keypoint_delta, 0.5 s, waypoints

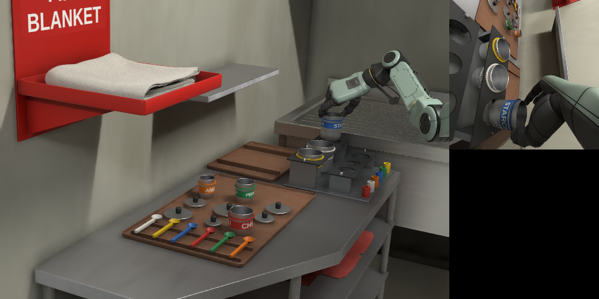R 380 532 2157, -22 76 62, -95 -1 -32, 41, tips 20 15 149, 20 97 150, 8 54 76, -14 51 67. Base. Camera 716, 1 30 95, 100 -5 0

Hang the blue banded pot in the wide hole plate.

R502533500484501495512500505t501512499i501488499m500500500r500500500 B500500500
